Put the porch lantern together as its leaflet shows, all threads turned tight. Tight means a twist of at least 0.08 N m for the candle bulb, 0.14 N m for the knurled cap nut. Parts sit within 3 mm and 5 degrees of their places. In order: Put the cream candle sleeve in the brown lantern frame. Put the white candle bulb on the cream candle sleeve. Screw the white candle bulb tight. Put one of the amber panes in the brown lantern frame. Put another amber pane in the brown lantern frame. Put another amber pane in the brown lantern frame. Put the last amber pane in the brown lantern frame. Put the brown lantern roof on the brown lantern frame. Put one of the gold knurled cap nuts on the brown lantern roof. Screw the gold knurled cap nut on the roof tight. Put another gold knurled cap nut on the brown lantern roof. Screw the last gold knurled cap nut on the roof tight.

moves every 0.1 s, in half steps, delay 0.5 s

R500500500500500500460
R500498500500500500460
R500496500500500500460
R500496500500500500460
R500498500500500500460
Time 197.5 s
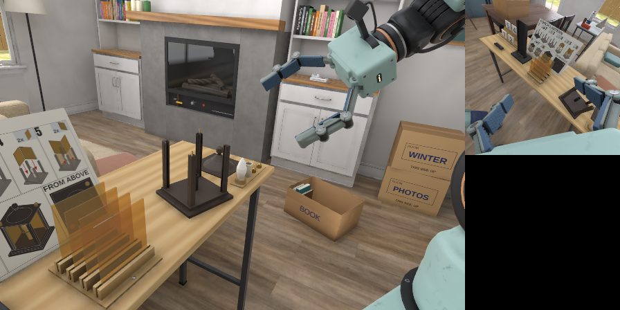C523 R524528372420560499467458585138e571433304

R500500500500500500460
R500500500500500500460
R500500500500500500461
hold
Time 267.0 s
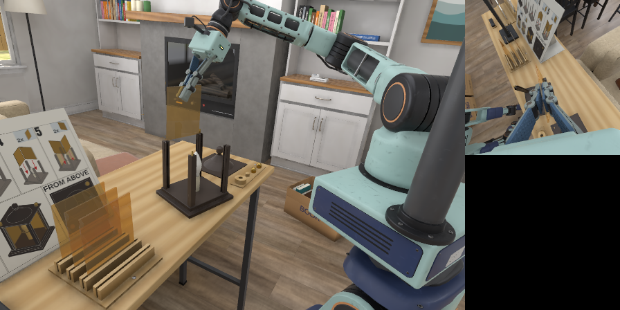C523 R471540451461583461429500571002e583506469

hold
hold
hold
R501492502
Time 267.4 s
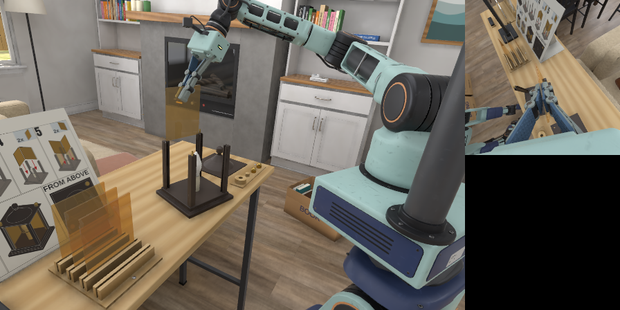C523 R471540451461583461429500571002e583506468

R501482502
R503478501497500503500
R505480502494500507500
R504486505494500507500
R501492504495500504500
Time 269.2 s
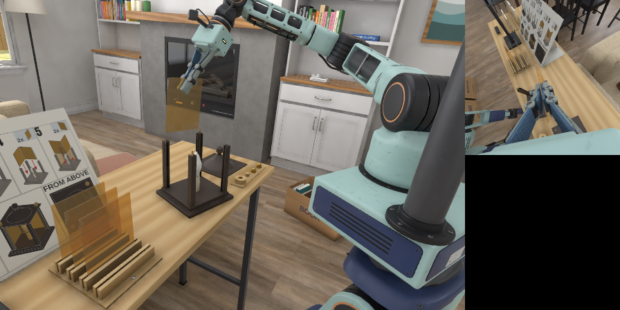C523 R472535452457579457429500571002e585506469

R501504502
hold
hold
hold
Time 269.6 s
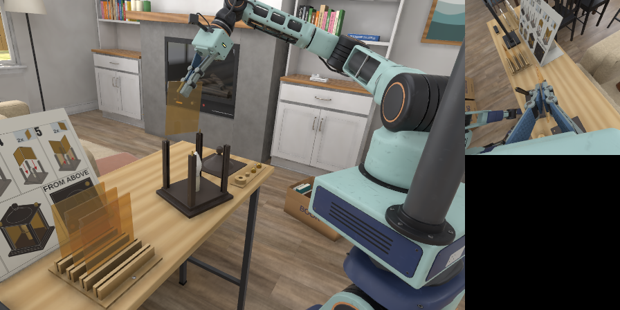C523 R472538453457579457429500571002e586508469

hold
R500502500
R500504500
R501506502
R501508502
R502510499
R502510499
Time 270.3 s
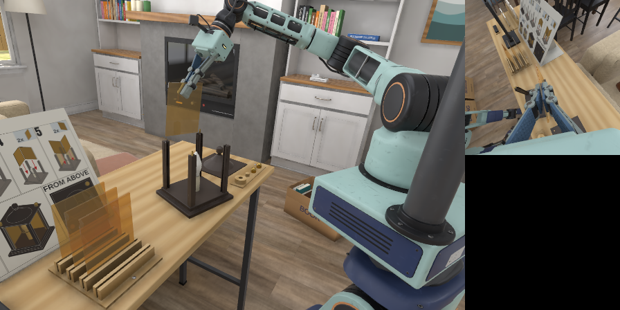C523 R472538453457579457429500571002e586508469

R503506503
R505502507
R501502502503500497500
R496504495506500493500
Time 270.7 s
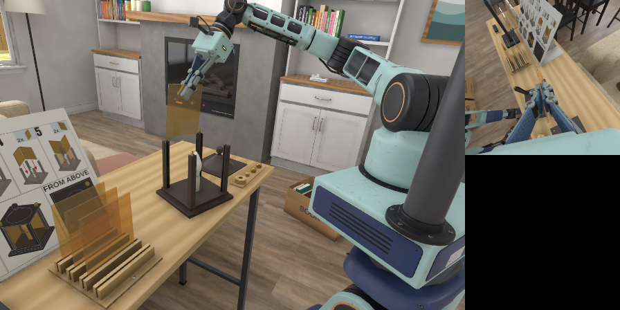C523 R472540453457579457429500571002e586509469

R493506494508500493500
R496504495506500493500
R497506497
R497510497
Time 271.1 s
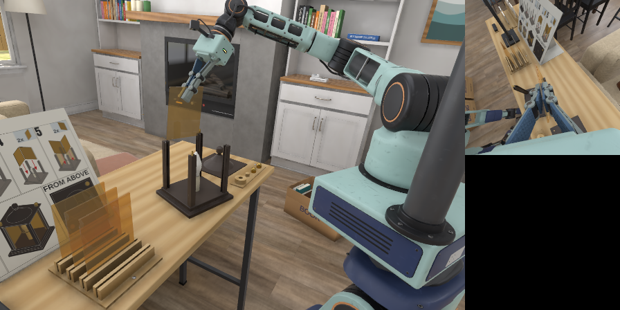C523 R473541454457579457429500571002e587510469

R497508497502500499500
R497504497
R499500498
hold
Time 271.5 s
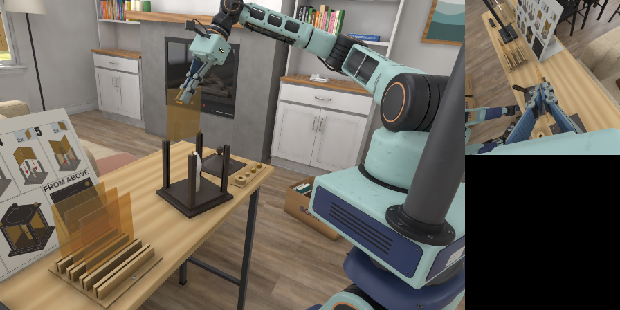C523 R472542453460583460429500571002e584507469

hold
R499514498
R499532498
R499546498
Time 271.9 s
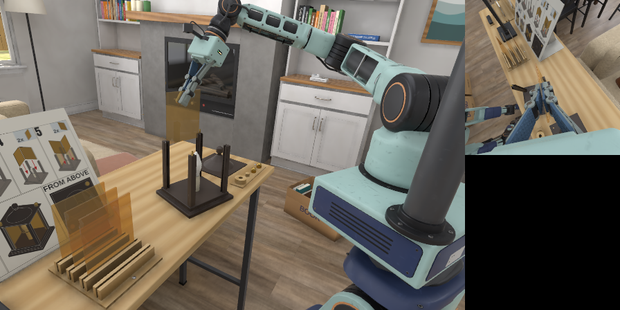C523 R471544452461584461429500571002e583507469

R499556498
R499560498
R499560498e506542504
R499560498e501542504
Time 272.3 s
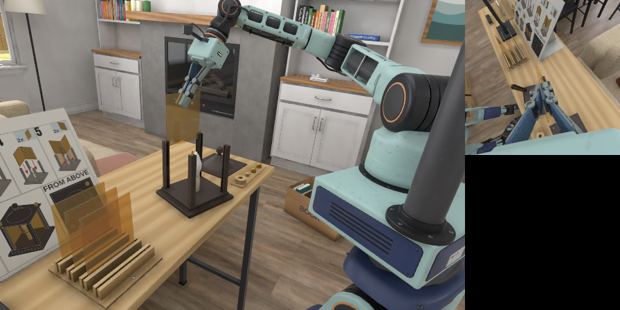C523 R471546452461584462429499571002e584507469

R499562496e501534502
R500558496
R500552496
R500542496
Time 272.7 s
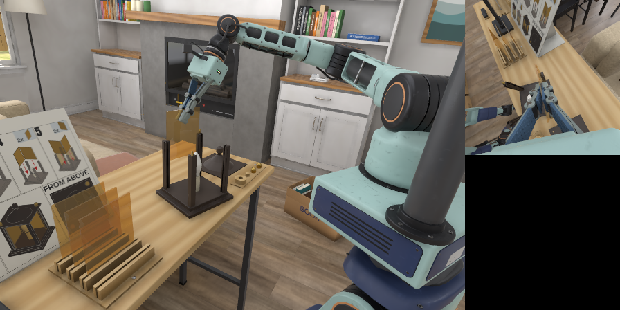C523 R471558452461584462429499571002e585513470

R500532496
R500524496
R500520496500498500514
R500512496
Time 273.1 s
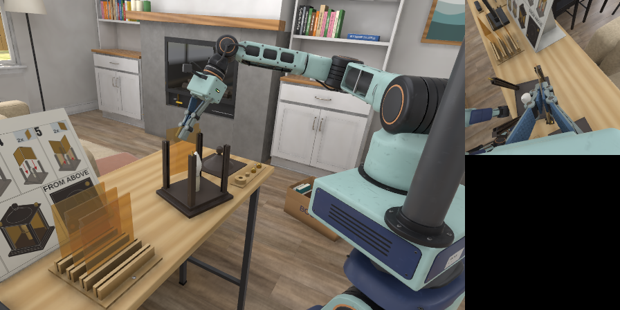C523 R471571452460584462430499571002e586521470

hold
R500500500
hold
hold
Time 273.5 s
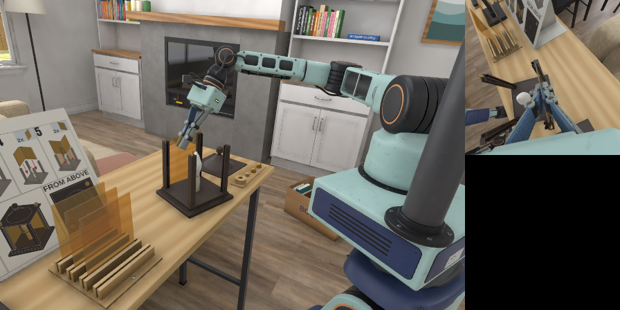C523 R471578452461584462430499571002e586524470

R500482500
R500462500
R500446500
R499436496
R496436482500498500500e493470498
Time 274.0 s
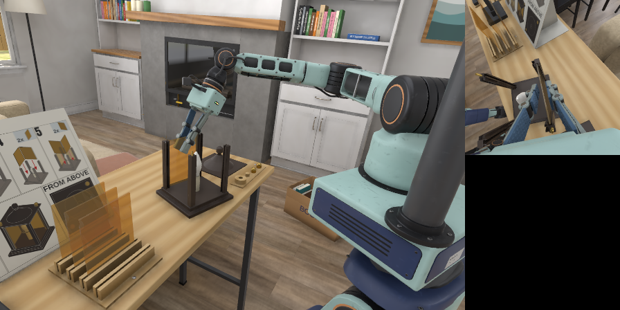C523 R471579452461583461429499571020e586525470

R489442466498496501500e482476498
R484460440497494499500e480478497
R478478418500492500500e471484496
R475494403500490500500e462492495
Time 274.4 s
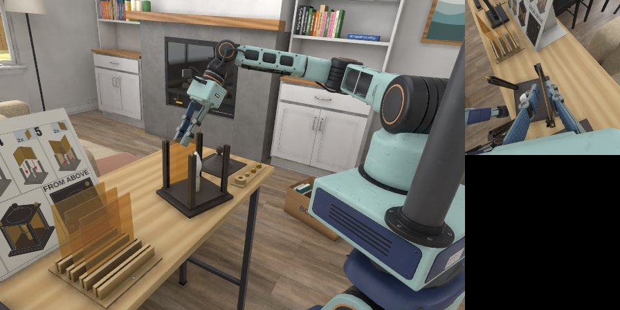C523 R471571452461583462429499571020e586521470

R474502401498490501500e459496494
R473504397498488501500e457496493
R475506398500488500500e452496490
R475506396500490500500e448494487
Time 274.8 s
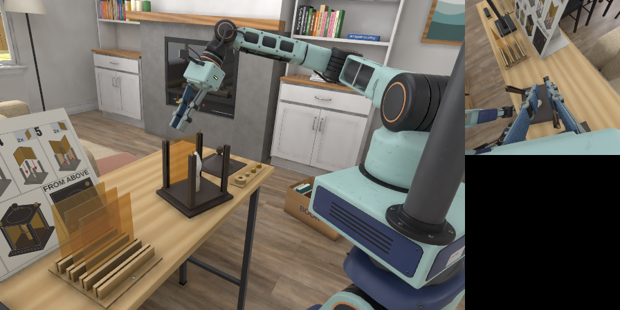C523 R469559444462583460427500569020e583515470

R473504399498490501500e445496484
R474502401499490503500e442496481
R473504399499492503500
R475506396498492501500
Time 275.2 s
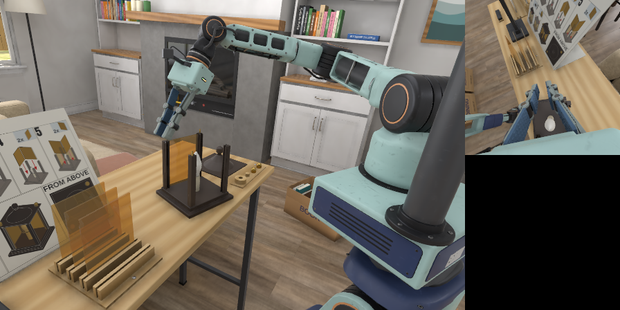C523 R463559422465583457422500563020e574513468

R474506401498492501500
R475504405498492501500
R477504408498492501500
R482518428501494502500
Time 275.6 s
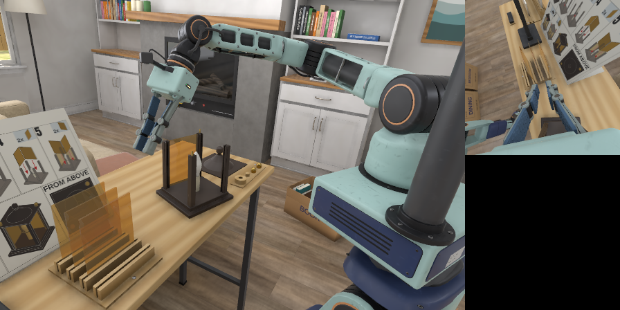C523 R457560400469583454417500556020e561511465

R488532455501496502500
R495532481e485522493
R498524494
R500514500
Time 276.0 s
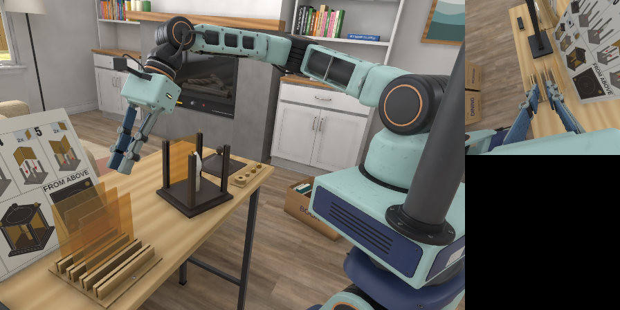C523 R452561377472583452414500551020e546509458

R500508500
hold
R501502502
hold
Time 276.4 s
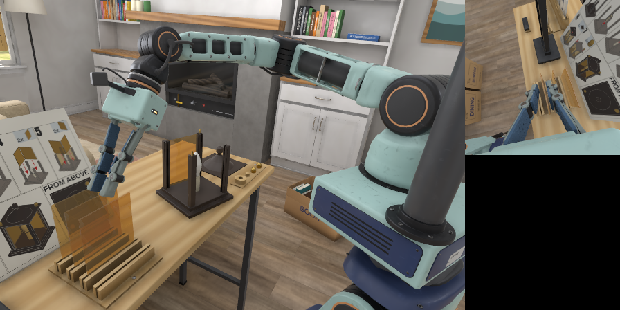C523 R449567366473583451412500548020e538511453

hold
hold
R501518497
R504538499
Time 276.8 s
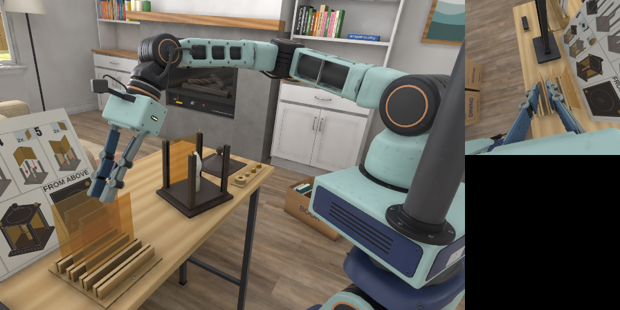C523 R449569366473583451412500548020e538512453

R504550499
R502550499498498501500
R500542500
R501530502
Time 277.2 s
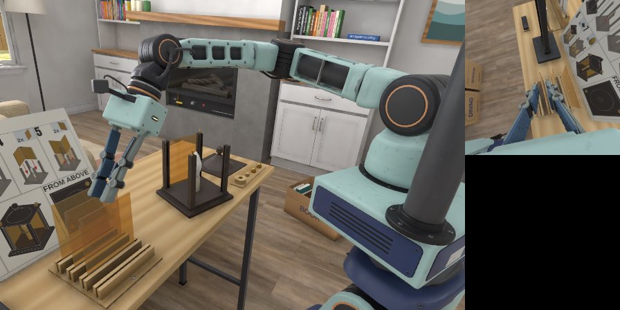C523 R449569366473583451412500548020e538512453

R502516499
hold
hold
R500500500502500499480
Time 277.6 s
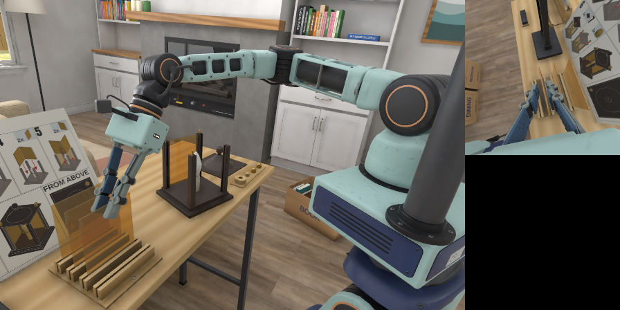C523 R449579365473583450412500548020e538517454

hold
hold
hold
hold
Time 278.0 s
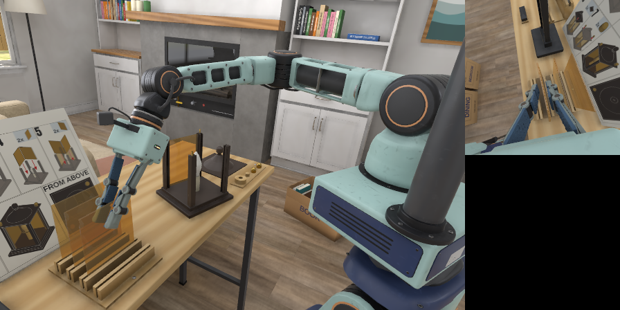C523 R449583366473582450412500547020e538519454

hold
hold
hold
R498480501
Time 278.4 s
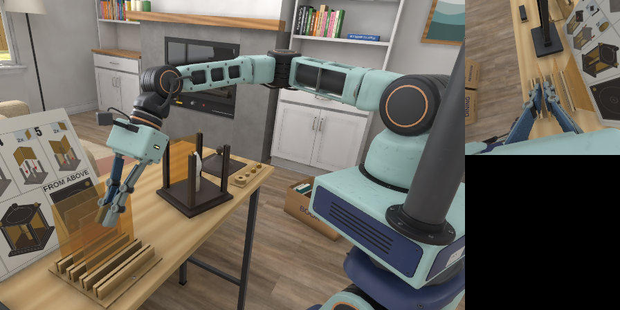C523 R449583365473583451412500547002e538519454

R500460500e503488501
R503442503500504500500
R512436508500510500500
R534438517498526501500
R555446529499540503500
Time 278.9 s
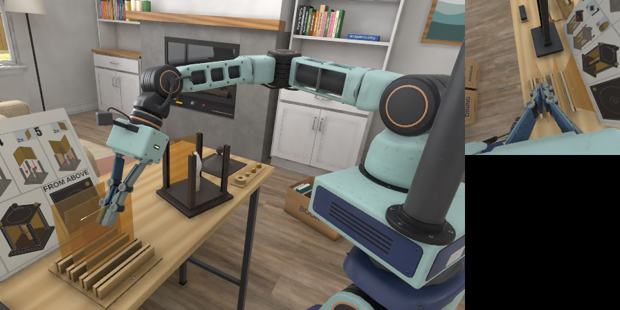C523 R449583365473583451412500548002e538519454

R568450535499548503500e588422529
R571454536498552501500
R571456536496554500500
R569454536497554499500
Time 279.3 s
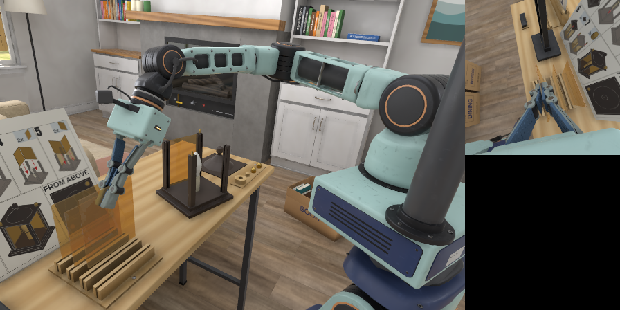C523 R450572366471583452414500551002e540513455

R562452541497552499500e576426487
R553454545498552501500e571438484
R543452552498554501500e563442479
R530450557498554501500
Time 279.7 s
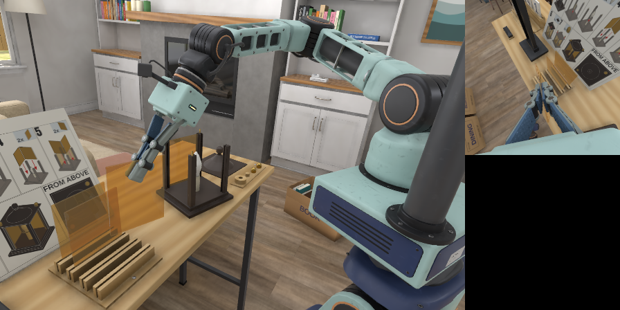C523 R464560373455582465437499578002e558495460

R515450565500554500500
R503448571500554500500
R489446579500552500500
R478444585501552502500e505462468
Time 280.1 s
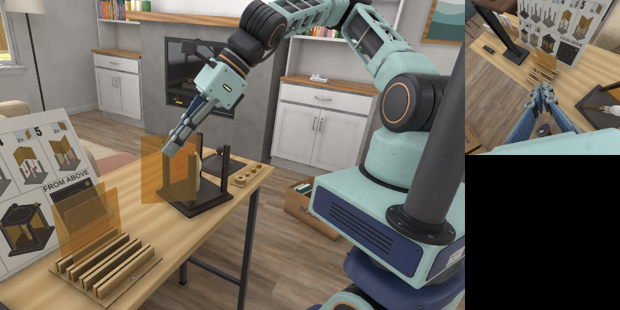C523 R478550382443581484473500596002e577478458

R471444588501554502500
R469448588501552502500
R466462587501550504500
R470486581501546504500e465474468
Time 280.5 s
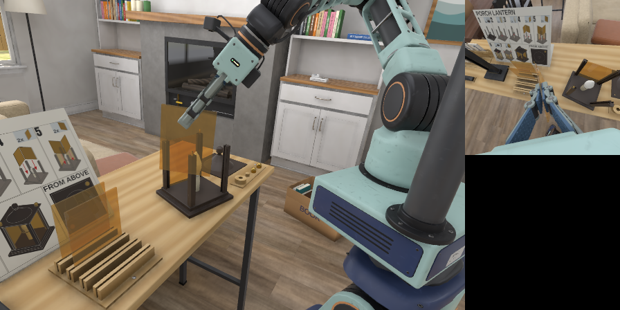C523 R483540396441581508513500599002e587467451

R480522554503532501500e464490483
R488548526503516501500
R496546508
R500530500
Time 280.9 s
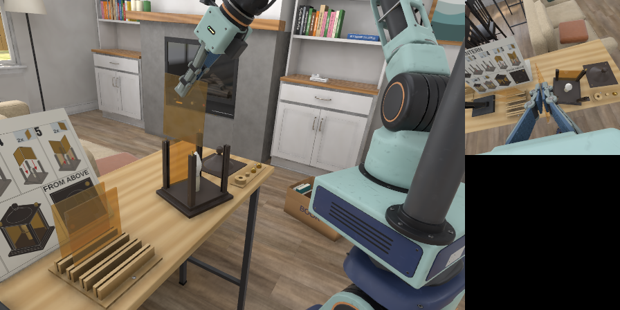C523 R477528415449581529551501586002e586458443

R502518499
R499510498
R499504498
hold
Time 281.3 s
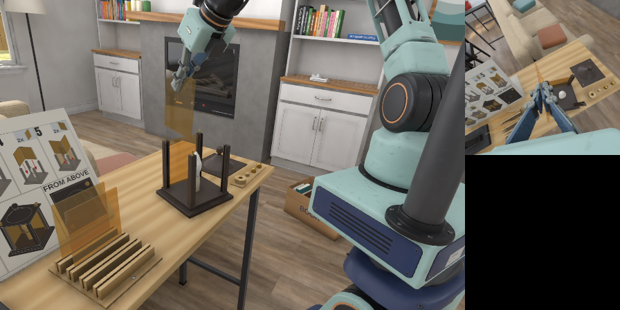C523 R472531428457580542571501571002e578455439

hold
hold
R500500500
hold
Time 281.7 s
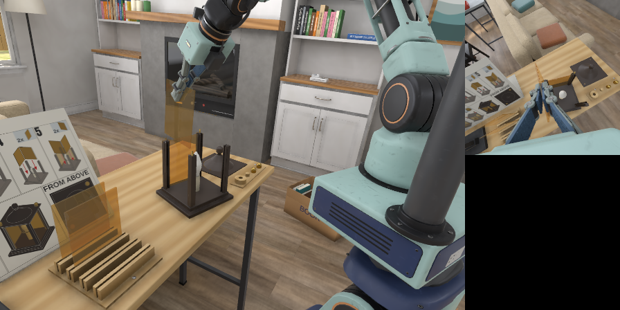C523 R473536428457579543571501571002e577456439

hold
R501502502
R501506504
R500510504
R500510504
R501510504
R502510506498502501500
R501510504
R501510502500500500500
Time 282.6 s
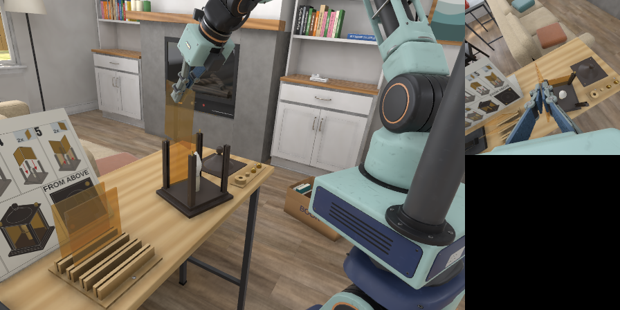C523 R473537428457579542571501571002e577456440

R500510500
R501508497
R504506494
hold
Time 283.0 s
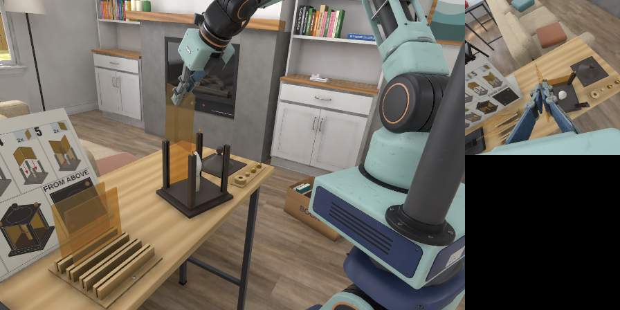C523 R473539429457580542571501570002e577457440

R500502500497500497500
R497504503493500494500
R496506506493500492500
R495508504493500494500
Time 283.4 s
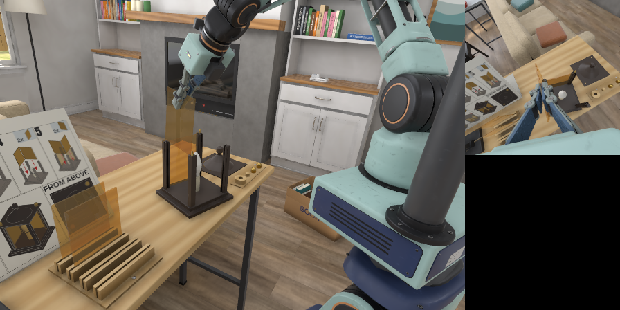C523 R473541429457580542571501570002e576457440

R497508503
R497508503497500499500
R497508503
hold
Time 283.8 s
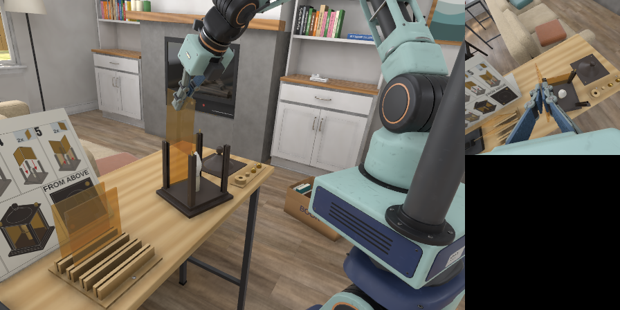C523 R473542430458581541571501570002e576457441

hold
hold
R499516498
R499532498e485514510
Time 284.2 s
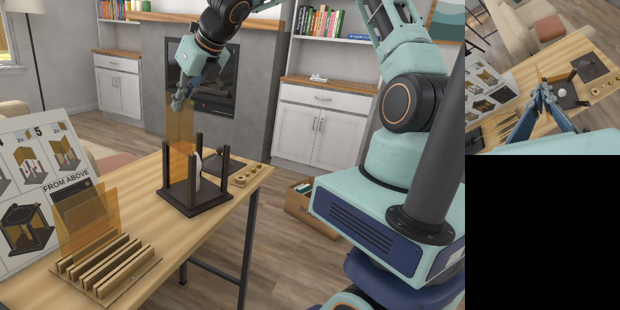C523 R472544431460583539571501570002e574459442

R497546499
R499554498
R499558498
R499560498
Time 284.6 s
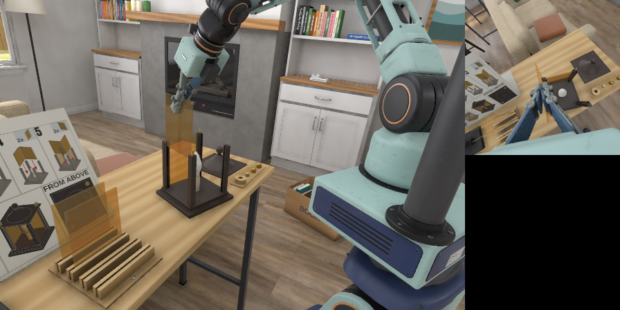C523 R471544431460583538571502570002e574460443

R499560498e474530516
R499560498e475534518
R499556498e475530513
R499552498e477528513
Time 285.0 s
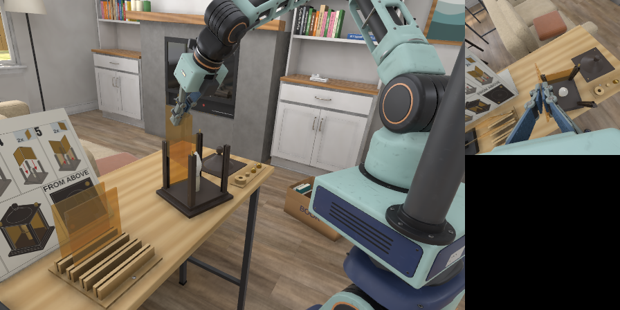C523 R471554431460583539571501570002e570463445

R499540498
R499530498
R499522498
R499516498498500501514
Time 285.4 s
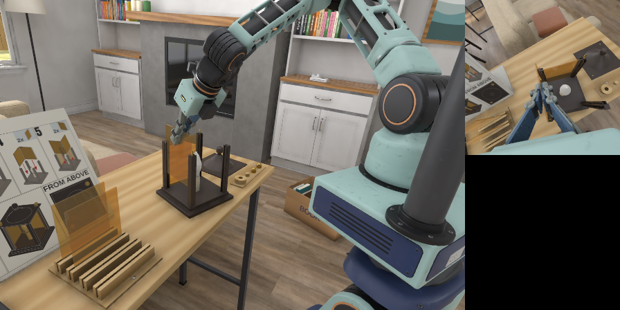C523 R471567431461583539571501570002e564469448

R499510496
R500504500500500500500
R501500502
hold
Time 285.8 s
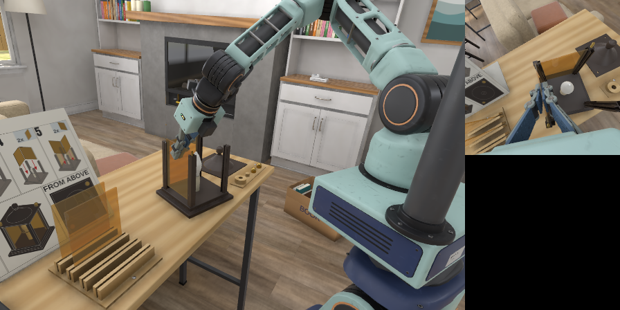C523 R471577431461583539571501570002e559474450

hold
hold
R500482500
R500464500
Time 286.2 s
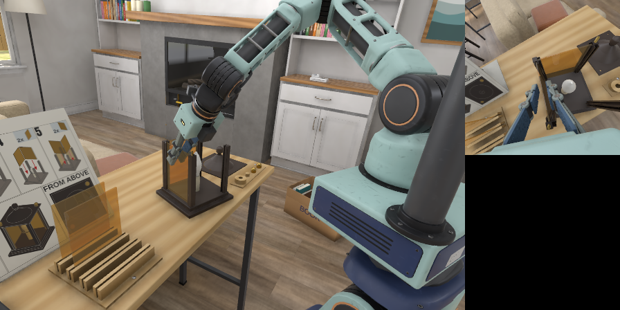C523 R471580430460583538571502570020e558476450

R500448500e524472489
R499438498500498500500e530468489
R495436493500492500500e532468488
R492440484500484500500e530474489
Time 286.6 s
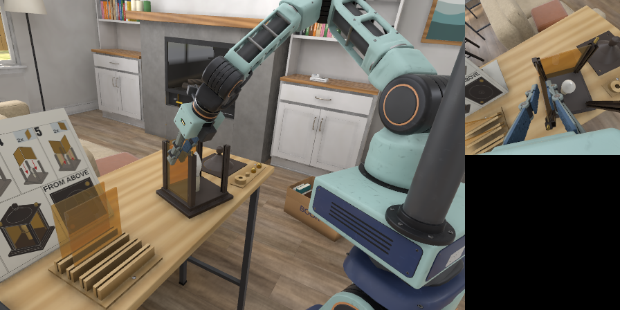C523 R471579430460584538571501570020e559475450

R484456469502470499500e525486497
R478476459502458499500e518502508
R474492452500452500500e512514515
R473502450500452500500e507522519
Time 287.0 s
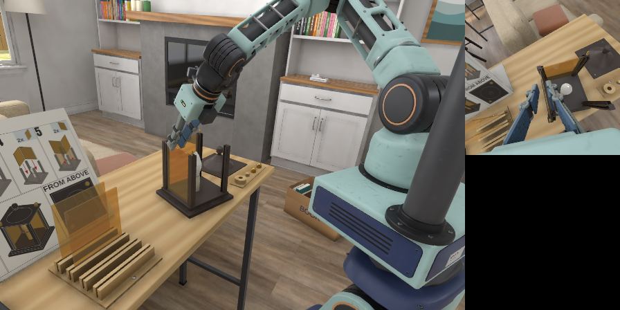C523 R471567430460583538570502571020e564469448

R472504448500450500500e501528521
R472504448500450500500e499530522
R474504446498448501500e496532523
R474504446499448503500e489538521
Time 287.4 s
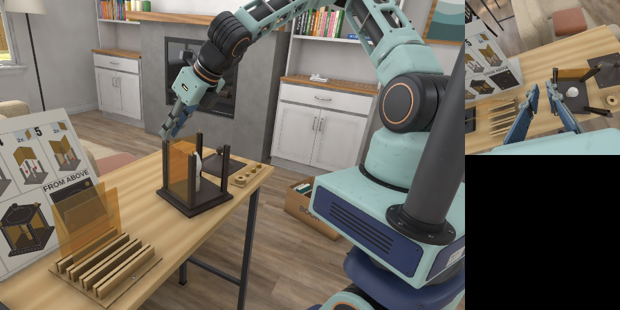C523 R467558422452583527550501587020e569466447

R474504446501450502500e482542521
R473504444500448500500e475548520
R470504443500448500500e466554517
R470504443500450500500e461558515
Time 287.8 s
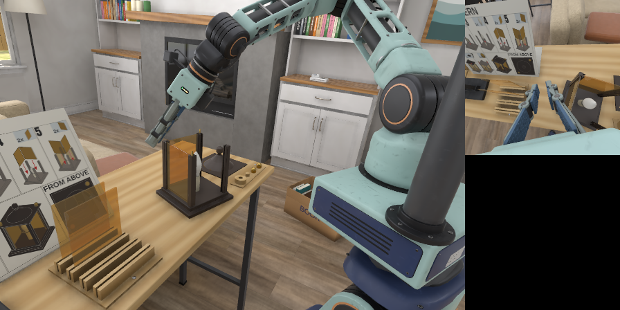C523 R461559411445583507513501599020e569471451

R472504440500450500500e452562509
R472504440501450502500e448564504
R469506439501448502500
R469506439500450500500
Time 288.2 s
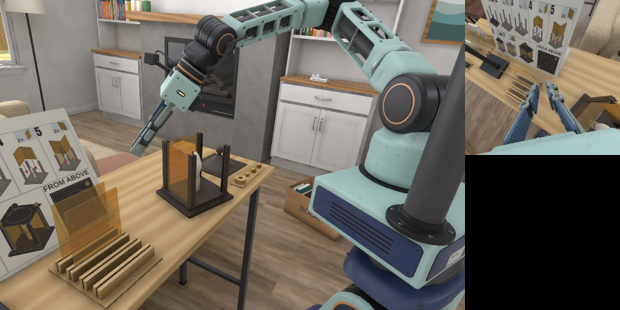C523 R455560399446583485474501597020e565480456

R471504438500452500500
R473506444501456502500
R481520460501466502500
R487534475498478501500
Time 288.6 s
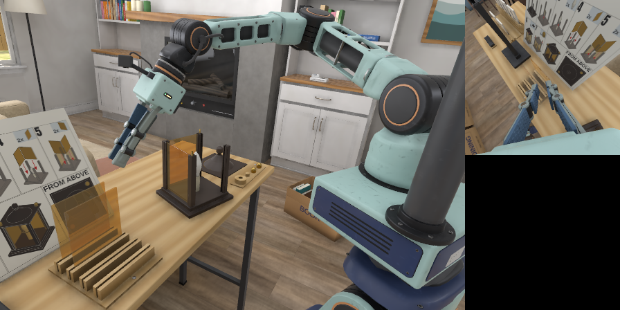C523 R448561385456583466440501580020e555494458

R494532489498490501500
R499522496501498502500
R500512500
R500508500
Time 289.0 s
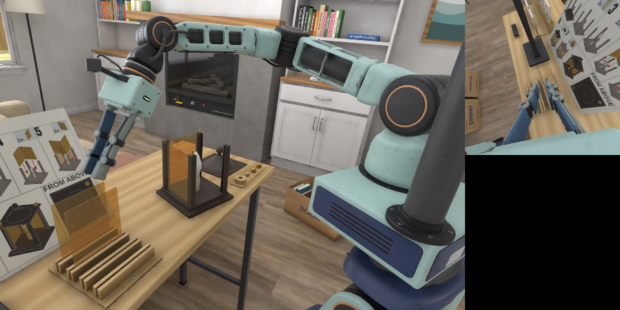C523 R442562372470583452416500554020e540505453

hold
R501502502
hold
hold
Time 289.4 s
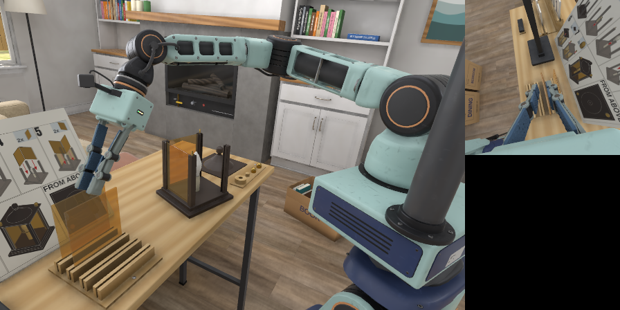C523 R441568370473582450412500548020e535511451

hold
R500518500
R498538501
R498550501
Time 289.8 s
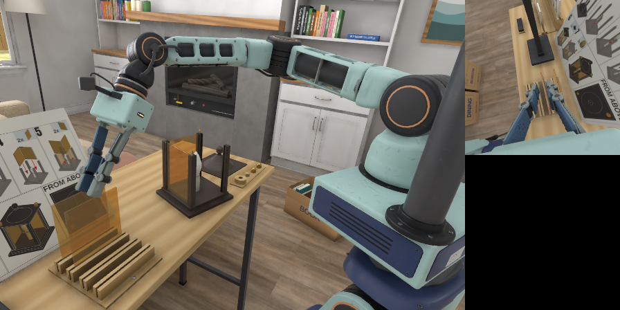C523 R441569370473582450412500548020e535511451

R500550500e499532503
R502542499
R500530500
R500516500
hold
